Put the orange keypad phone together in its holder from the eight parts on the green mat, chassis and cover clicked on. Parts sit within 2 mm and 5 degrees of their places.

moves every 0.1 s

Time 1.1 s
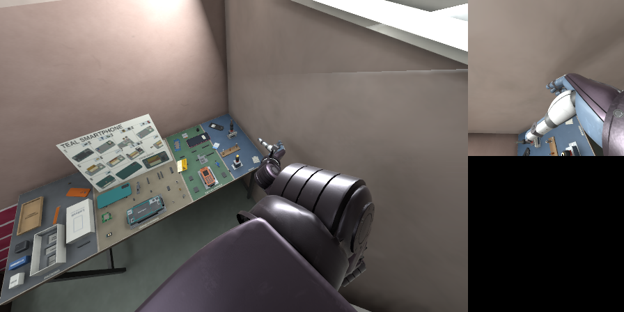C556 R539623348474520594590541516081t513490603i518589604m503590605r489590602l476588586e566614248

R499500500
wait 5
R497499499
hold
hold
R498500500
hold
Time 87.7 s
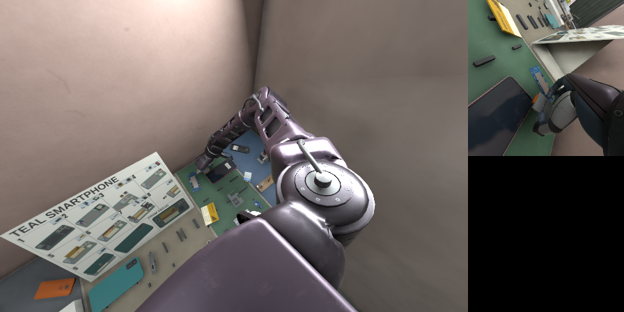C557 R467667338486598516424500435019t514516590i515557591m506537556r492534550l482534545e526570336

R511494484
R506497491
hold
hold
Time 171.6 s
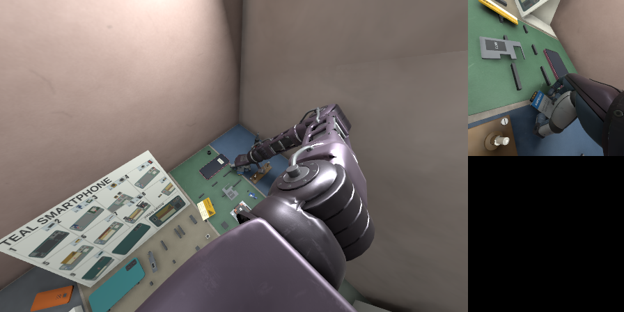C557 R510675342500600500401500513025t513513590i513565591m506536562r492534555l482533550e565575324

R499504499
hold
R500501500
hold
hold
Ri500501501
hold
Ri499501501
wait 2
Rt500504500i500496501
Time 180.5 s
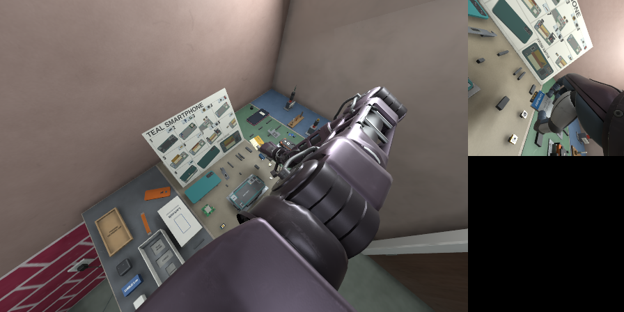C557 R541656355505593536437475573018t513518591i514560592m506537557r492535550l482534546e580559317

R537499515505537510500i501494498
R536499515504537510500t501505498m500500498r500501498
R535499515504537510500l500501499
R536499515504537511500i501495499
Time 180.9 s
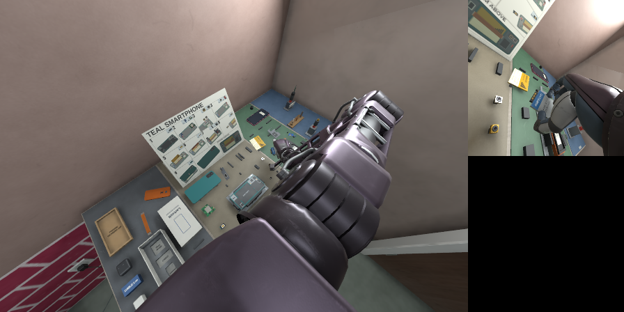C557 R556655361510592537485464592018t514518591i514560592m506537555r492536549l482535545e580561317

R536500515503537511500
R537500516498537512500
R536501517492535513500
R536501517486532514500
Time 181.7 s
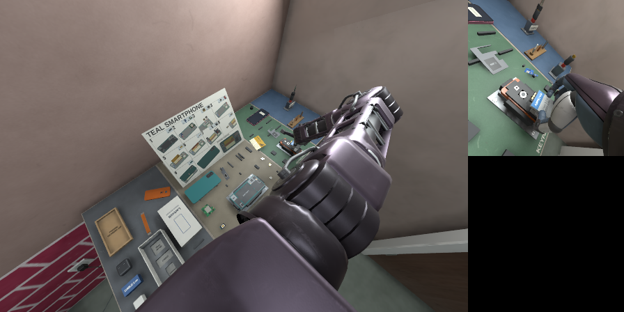C557 R583661372495600499568504573018t514518591i514560592m506537555r492536549l482535544e579559318

R504522503493512506500
R499516499497506502500
R499506499499503500500t500503499i500496499
Rt500502499m500500501r500499501l501499501
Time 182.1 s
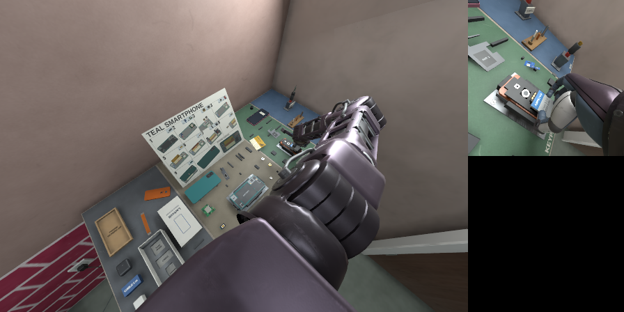C557 R584666372492600496573509567018t514518591i514560592m506537555r492536549l482535544e577565319

R499499498
Rm500500502r500499502
Rl500500501
hold
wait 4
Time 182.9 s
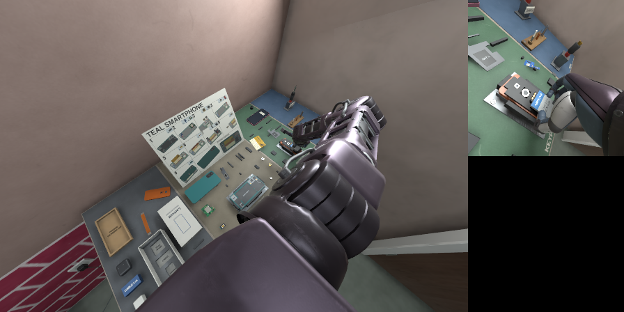C557 R584666372492600496573509567018t514518591i514560592m506537557r492535551l482534546e577565319

R501500499503499500500
R502501498505498500500
R501502497504498500500
R500502498
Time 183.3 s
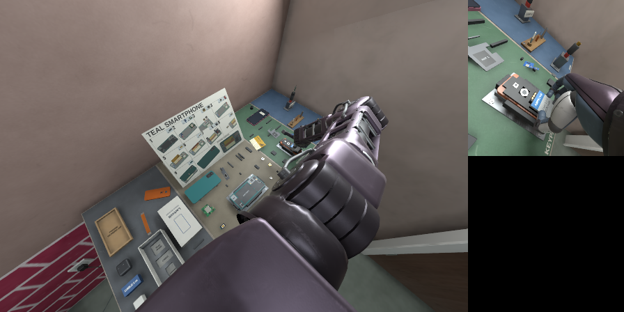C557 R584666372492600500572506569018t514518591i514560592m506537557r492535551l482534546e577565318

hold
hold
hold
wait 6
R499498499501501501500
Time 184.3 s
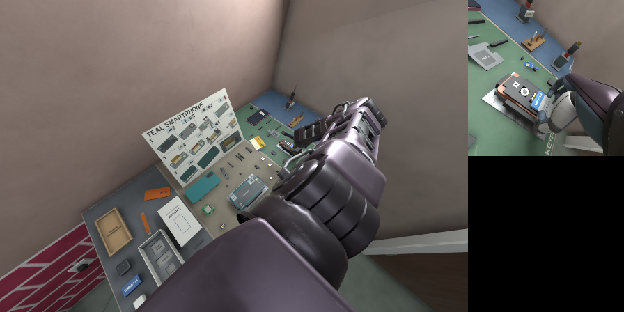C557 R584667372492600500572506569018t514518591i514560592m506537557r492535551l482534546e577566318

R499498499502501501500
R499499499501500500500
R499500499499500499500
R499500499
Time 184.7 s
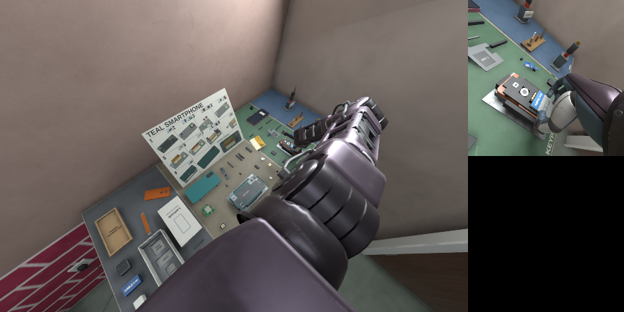C557 R584667372492600501572505569018t514518591i514560592m506537557r492535551l482534546e577566318

hold
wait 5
Rt499501499i500498499
Rt499500500i500499500
Rt500498500i500502500
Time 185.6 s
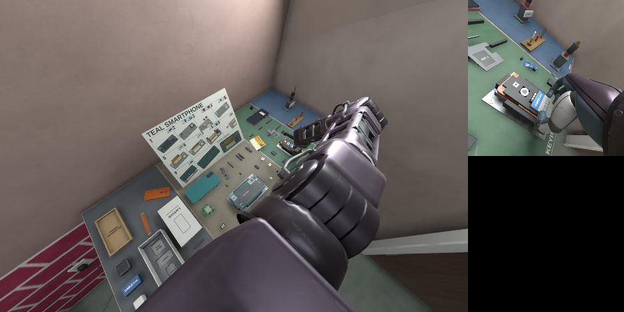C557 R584667372492600501573506569018t513518591i514560592m506537557r492535551l482534546e577566318

Rt500496500i500503500
Ri500503500
Rt500499500m500500502r500500502l500500501
Rm500500504l500499502
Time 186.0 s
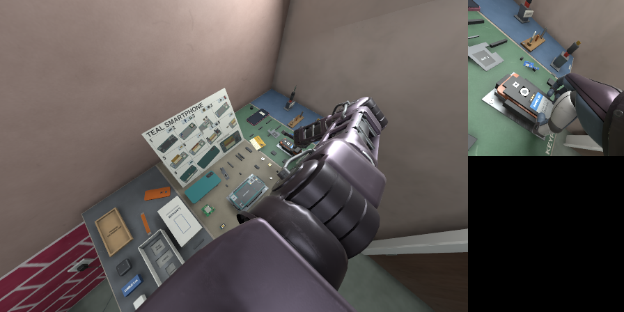C557 R584667372492600501573505569023t513515591i514563592m506537558r492535551l482534546e577566318

R499498499m500500504r500500503l500499502
R499495499i500500499m500500503l501499502
R499493499m500500502l501499502
R499493499r500500501l500500501
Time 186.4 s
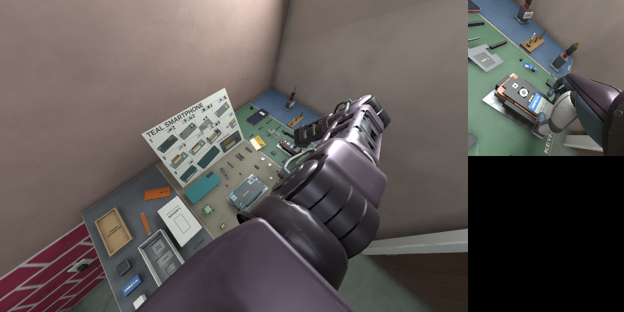C557 R584665372492600501573505569022t513515591i514563591m506537561r492535554l482533549e578564318

Rl500500501
Rr500499501l500500501
hold
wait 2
R499490499
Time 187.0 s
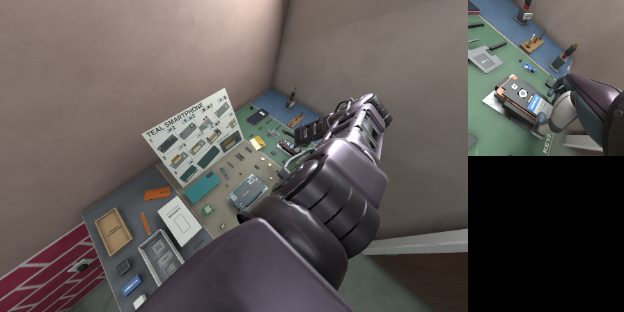C557 R584665372492600501573505569022t513515591i514563591m506537562r492534555l482533550e578563318

R498480497
R493472487
R487471475
R484472468
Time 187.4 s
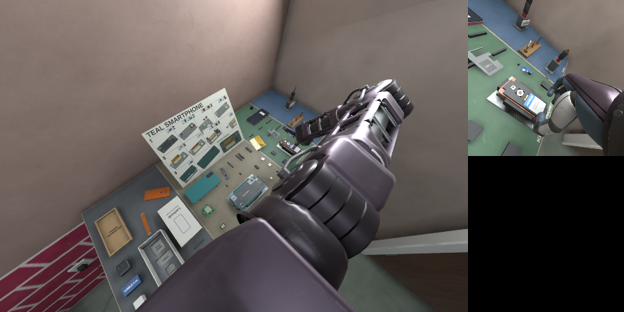C557 R582655367492600501573505569022t513515591i514563591m506537562r492534555l482533550e581553317

R484477469
R487483475
R491488482
R495493490
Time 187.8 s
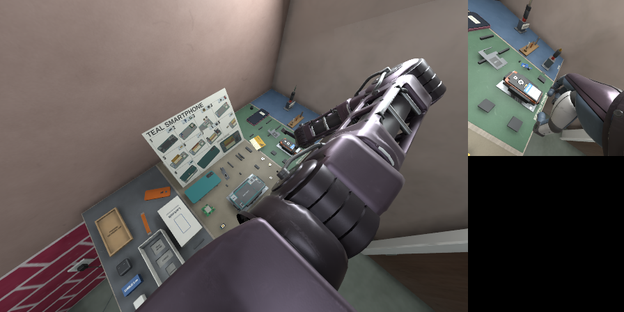C557 R577648357492600501572505569022t513515591i514563591m506537562r492534555l482533550e583544315

hold
hold
hold
B499502505
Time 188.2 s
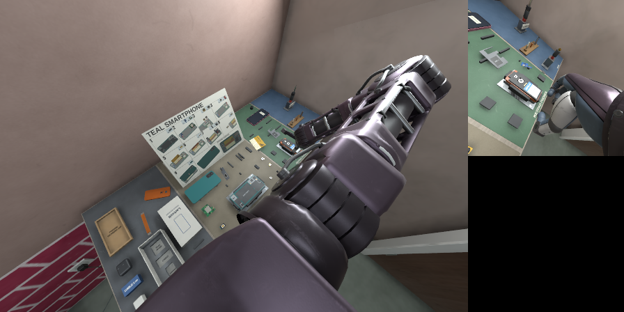C557 R576647356492600501573505569022t513515591i514563591m506537562r492534555l482533550e583543315

B495507518
B489514536
B484520551
B482524560
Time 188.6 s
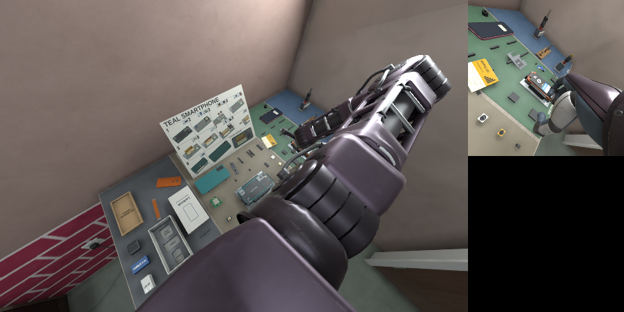C557 R576647356492600501573506569022t513515591i514563591m506537562r492534555l482533550e585542314

B481525561
B483522554
B488517541
B494509524
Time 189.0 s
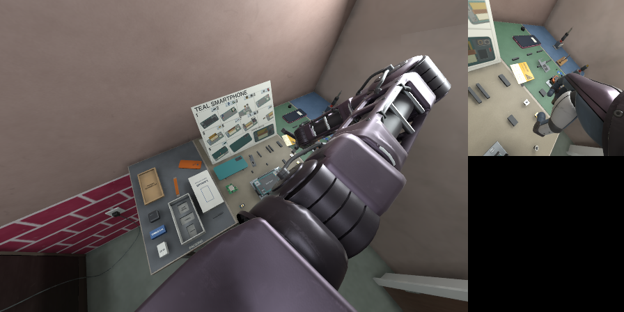C556 R577647357492600501573505569022t513515591i514563591m506537562r492534555l482533550e584543316

hold
hold
hold
hold
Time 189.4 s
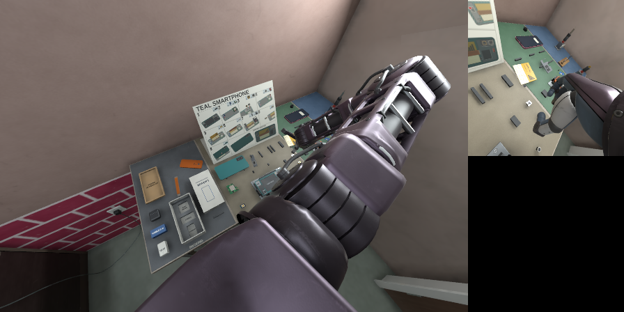C557 R576647356492600500573506569022t513515591i514563591m506537562r492534555l482533550e583543315

hold
hold
hold
hold
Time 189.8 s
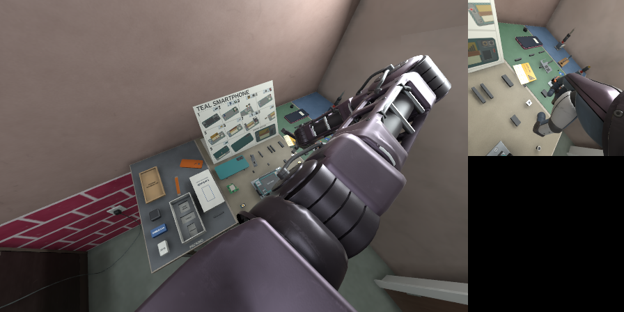C557 R576647356492600501573505569022t513515591i514563591m506537562r492534555l482533550e583543315

R485498499500498499500t499492502i499508502
R469495498501495498500
R453493497503492497500
R445493497505489495500
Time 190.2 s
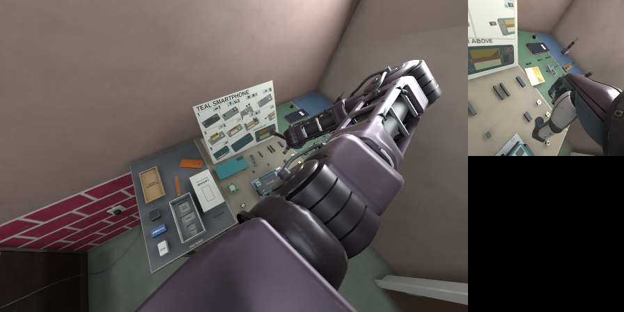C557 R563645356495600503567501574034t513508593i513571593m506537562r492534555l482533550e582545316

R439493497508486494500
R438492497509484494500
R439492496509483496500
R442493496508484497500
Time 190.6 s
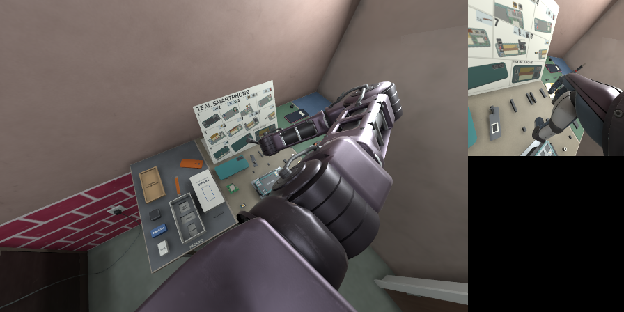C557 R539642355501599514548488587034t513507593i513571593m506537562r492534555l482533550e579556319

R458496496505488498500e486520508
R475498498502492499500e487503510
R484499499501495500500e486492513
R486498499501496501500e485490513
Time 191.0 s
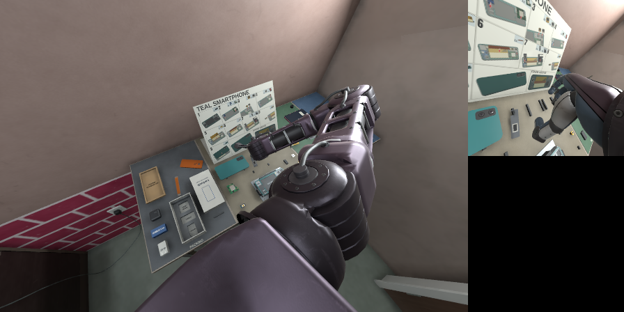C557 R529641354500598518539484591034t513507593i513571593m506537562r492534555l482533550e573561323

R486497499501496500500e486491512
R487498499500496500500e486491511
R487498499500496500500e486492510
R486498499501496500500e485493510
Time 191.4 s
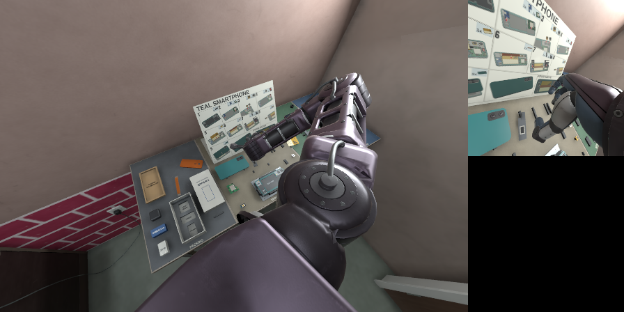C557 R523640355499598518533483593034t513507593i513571593m506537562r492534555l482533550e567557328

R480497498501494499500e480493512
R463495498500490499500e471495515
R448493498500487500500e463495517
R441493497500486501500
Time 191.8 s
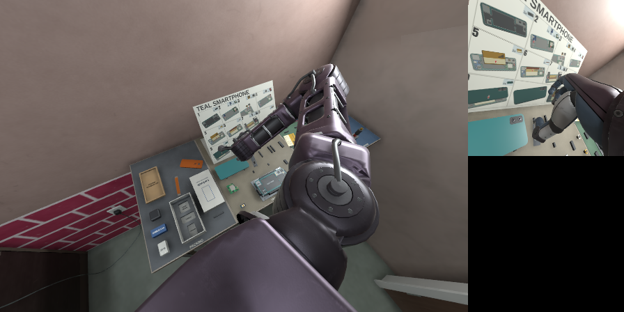C557 R508638354496598519520482596034t513507593i513571593m506537562r492534555l482533550e556555333

R440493497500487501500
R441494497500491502500
R440495497500494502500e452500509
R440496497499497503500e449499506
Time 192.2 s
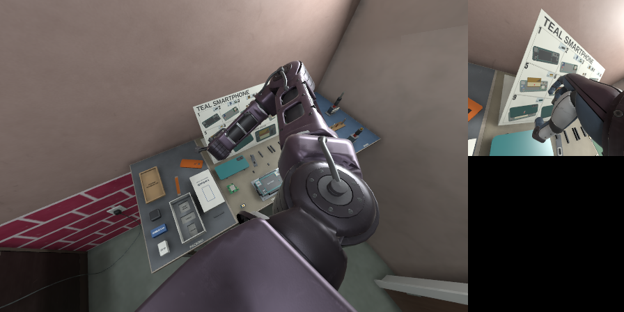C557 R484636353492598518508483598034t513507593i513571593m506537562r492534555l482533550e538555338

R439496497e447501502
R440499497497500502500e451501499
R441503497495500500500
R443510498494500498500
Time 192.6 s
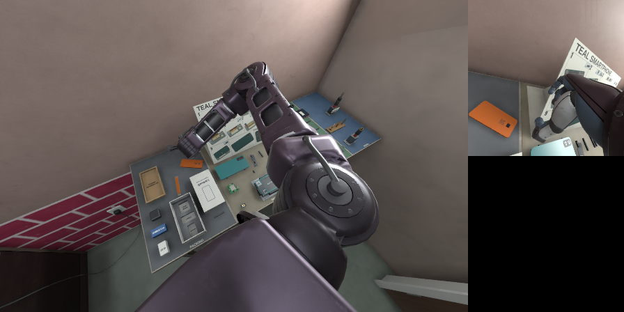C557 R459637353491599513509488599034t513507593i513571593m506537562r492534555l482533550e517556338

R450520498493500496500
R466536498493500495500
R482549499493500495500e470532483
R494555499495500496500e478535482
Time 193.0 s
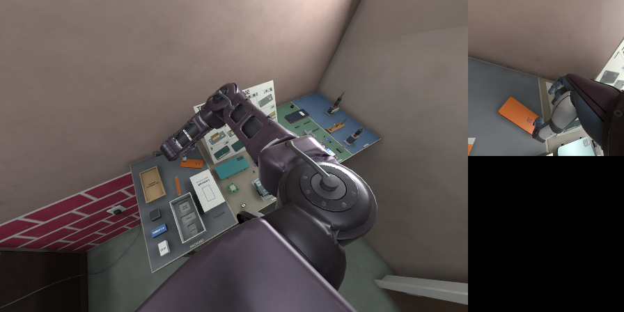C557 R447653352498600503508498600034t513507593i513571593m506537562r492534555l482533550e501566332

R500551500496499497500e485534483
R502541499e490529485
R502528499
R501514499
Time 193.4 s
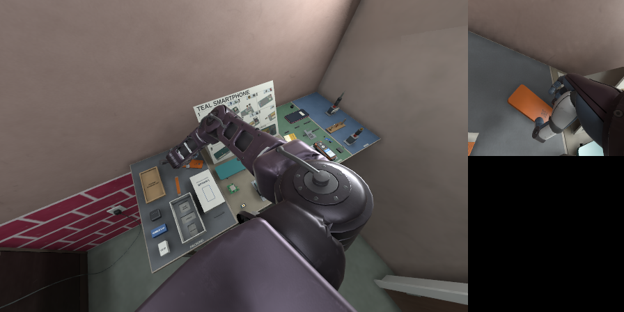C557 R447668352500600500508500600034t513507593i513571593m506537562r492534555l482533550e496577326

hold
hold
hold
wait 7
R500505499500501499500
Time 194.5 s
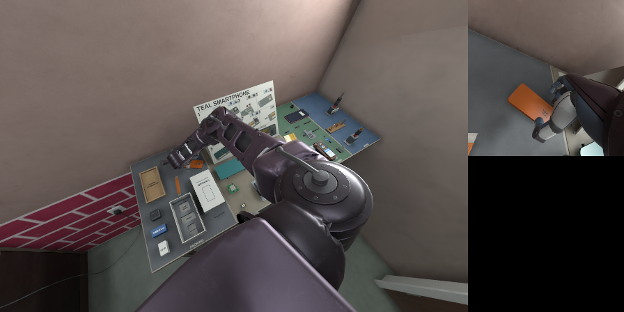C557 R447668352500600500508500600034t513507593i513571593m506537562r492534555l482533550e495578325

R500511499
R500514499
R500512499
R500509498
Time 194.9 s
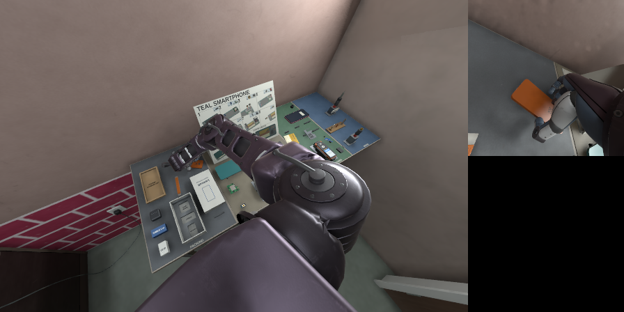C557 R447674352501600500508500600034t513507593i513571593m506537562r492534555l482533550e494582322

R500506499
R500504499
R500502499
Rt501500500
hold
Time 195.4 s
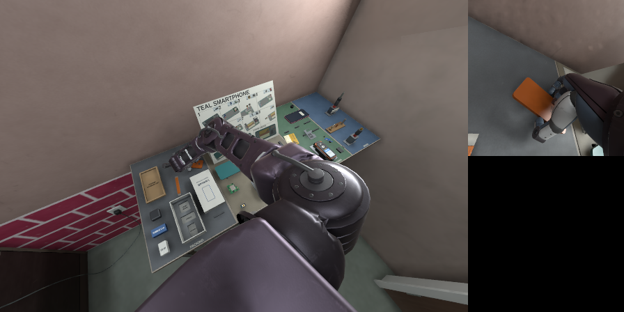C557 R447675353500600500508500600034t513507592i513571593m506537562r492534555l482533550e493584321

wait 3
Rt501505498i501495498
Ri500495498
R500501499t500505498
R500500499i500499499
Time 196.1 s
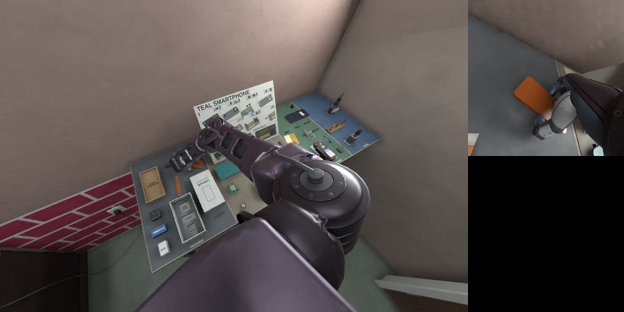C557 R447675352501600500508500600028t513512591i513568591m506537562r492534555l482533550e493584321

R500500499t499504499i500496499m500500499l500500499
R500501499t500505499i501495499m500500497r500500497l500500498
Rl501500498
R500501499m500500497l501500498
Rm500500497r500500498l501500498
Rr500500498l500500498
hold
Rm500500498r500500498l500500498
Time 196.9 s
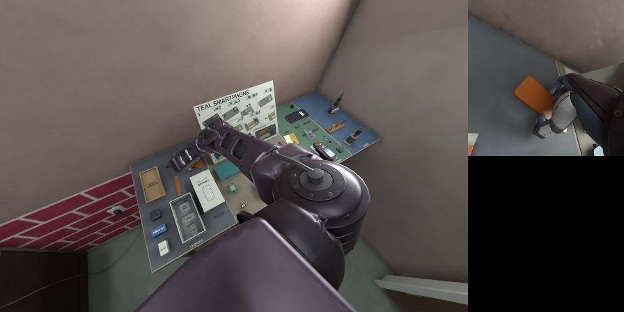C556 R447676353500600500508500600027t513513590i513568591m506537556r492534550l482533545e493584321

hold
hold
R500497499
R500494499m500500499r499501499l500501499
R500491499
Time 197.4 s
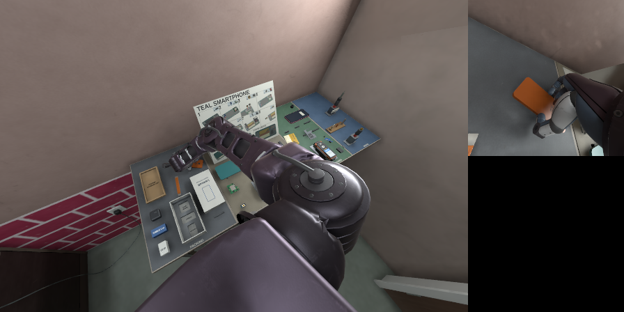C557 R447674352500600500508500600026t513513590i513567591m506537555r492534549l482533544e494583322

R501490499i500495500
R501488499r500501499l500501500
R500489499
R499493499
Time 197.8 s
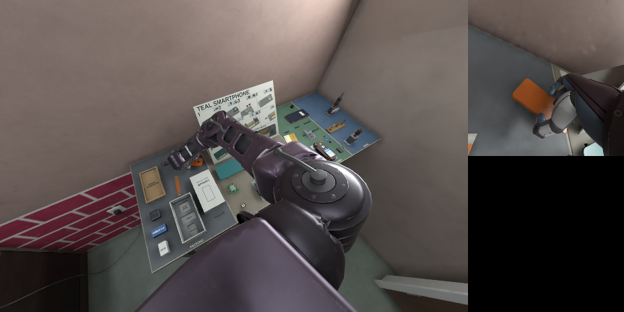C557 R448670352500600500508500600026t513513591i513567592m506537554r492535548l482534544e495580324

hold
R500499499
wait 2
R502489496502498501500
R506479492505495504500
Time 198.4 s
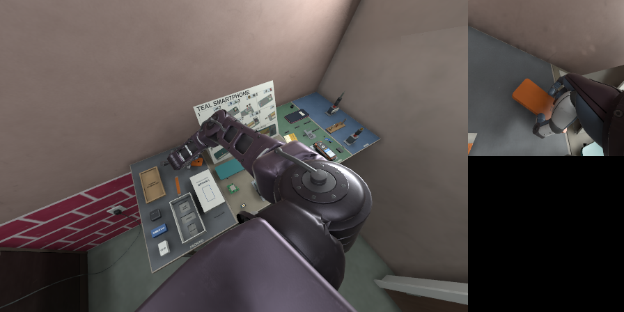C557 R448669352500600501507499600026t513513591i513567592m506537554r492535548l482534544e496579325

R516479483512489509500
R526487472518482512500e540502514
R532491461515473508500e550509511
R534491457508467501500e555508509
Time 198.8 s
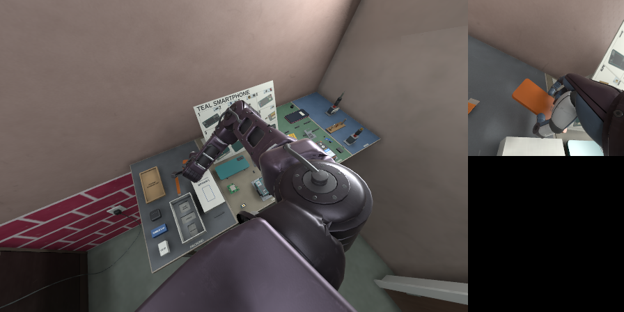C557 R456662343486597518485480597026t513513591i513567592m506537554r492535548l482534544e511578331

R532491461497468491500e551497509
R529493465490472485500e542488509
R522494473489479486500e530488506
R516496479491486490500
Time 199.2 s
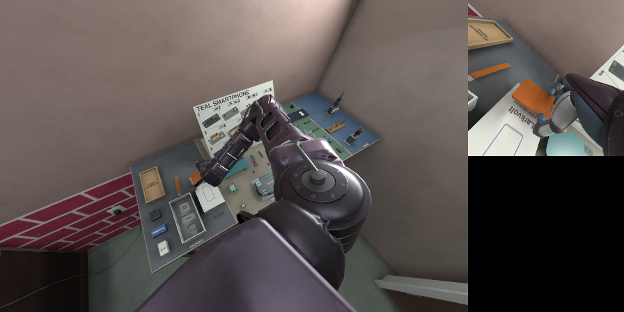C557 R468659329496600506447493585026t513513591i513567592m506537554r492535548l482534544e527575334

R509498488494493495500
hold
hold
hold
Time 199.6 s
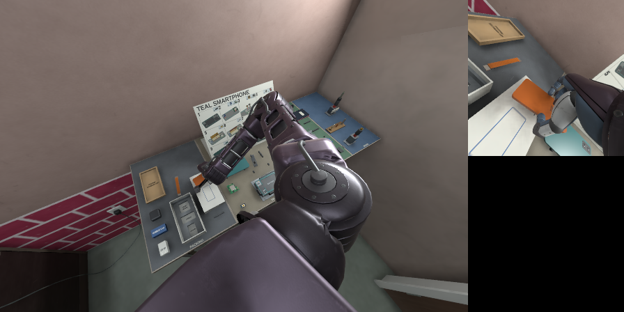C557 R470659326500600500442500582026t513513591i513567592m506537554r492535548l482534544e530573335

hold
hold
B500498499
B500492497
B500484493
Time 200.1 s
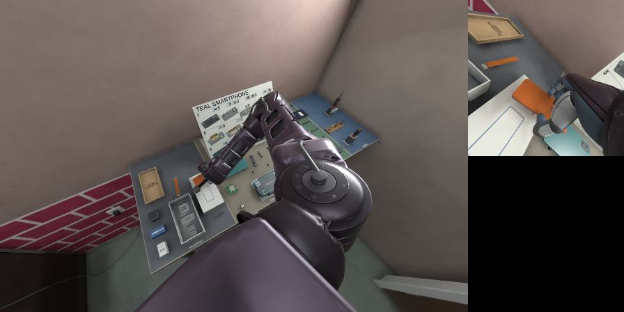C556 R471659326500600500442500582026t513513591i513567592m506537554r492535548l482534544e530573335

B500475489
B500467486
B500459483
B500453480
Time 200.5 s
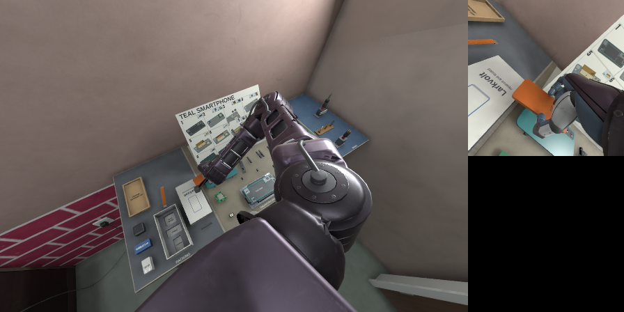C556 R471659326500600500442500582026t513513591i513567592m506537554r492535548l482534544e528573334

B499448478
B499445476
B499441475
B499439474
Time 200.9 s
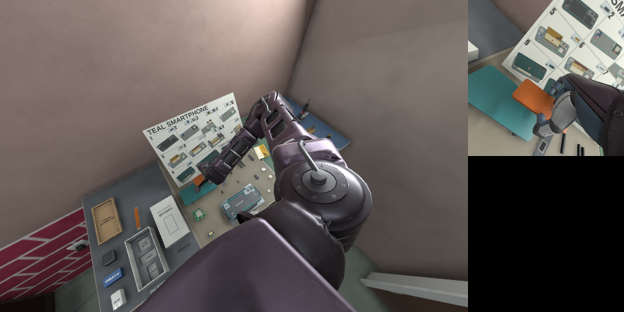C556 R471659326500600500442500582026t513513591i513567592m506537554r492535548l482534544e527573333

B499439474
B499439474
B499442475
B499446477
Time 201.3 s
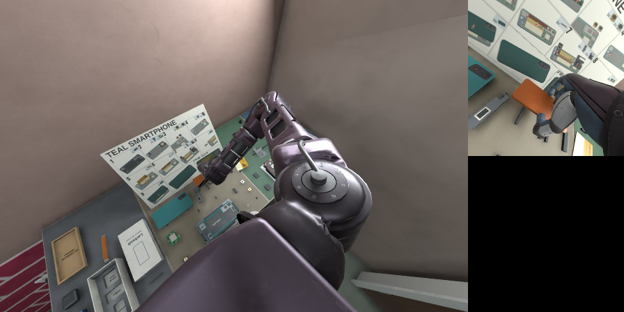C557 R470659326500600500442500582026t513513591i513567592m506537554r492535548l482534544e526573333

B500451479
B500456481
B500462483
B500470487
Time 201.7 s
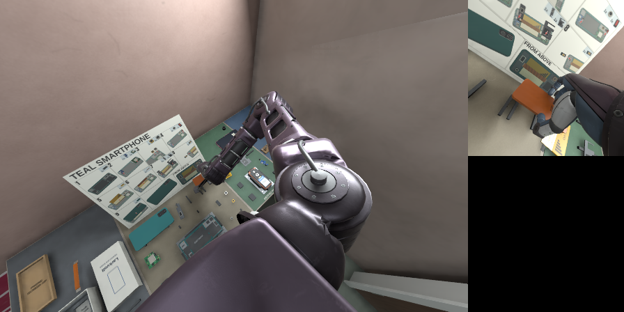C557 R470659325499600500442500582026t513513591i513567592m506537554r492535548l482534544e527573333

Rt499503500i501495498 B500478491
B500486494
hold
hold
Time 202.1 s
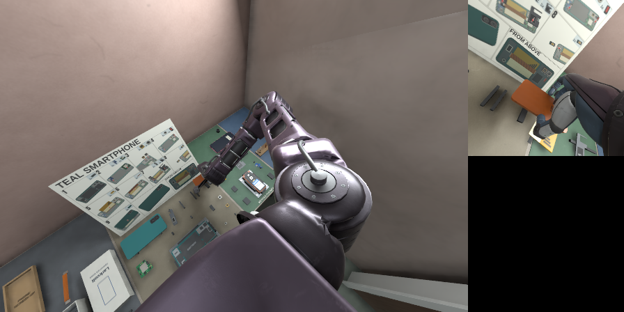C557 R470659325500600500442500582027t512512591i513566591m506537554r492535548l482534544e529573334

B500500500
Re509505498
Re519514494
Re524521490
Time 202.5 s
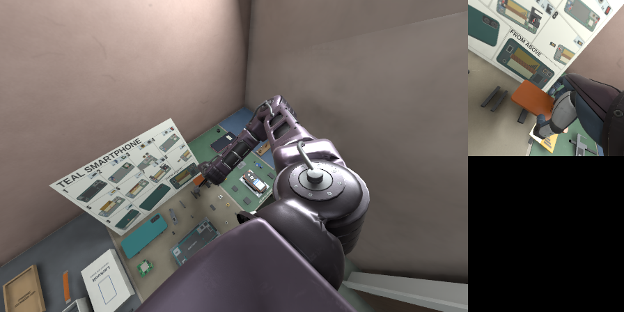C557 R470659326500600500442500582027t512512591i513566591m506537554r492535548l482534544e533576334

Re524523487
Re523523485
Rt501505499e521523484
Re519523483
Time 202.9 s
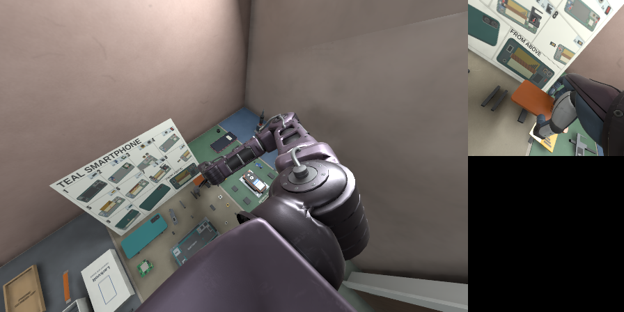C557 R470659326500600500442500582027t513512591i513566591m506537554r492535548l482534544e542585328

Re517522482
Re516522480
Re514523479
Re513524477
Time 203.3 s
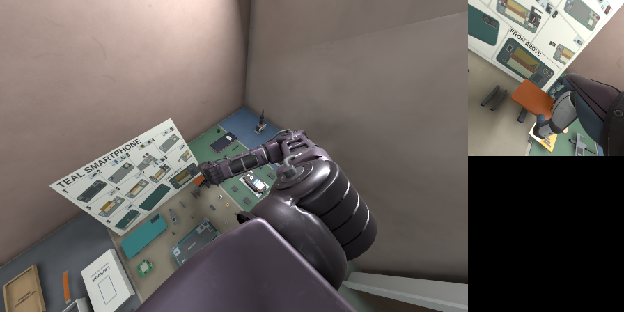C557 R470659326500600500442500582027t513512591i513566591m506537554r492535548l482534544e548594321

Re511524475
R499499499e509524472
Re507525470
Re505525467
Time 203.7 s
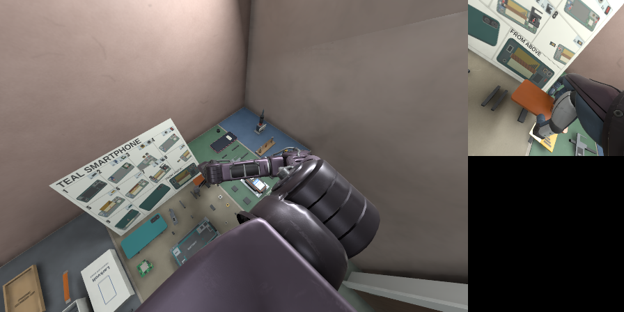C557 R470659326500600500442500582027t513512591i513566591m506537554r492535548l482534544e551604310

Re502525465
Re499525462
Re495524460
Re491523458
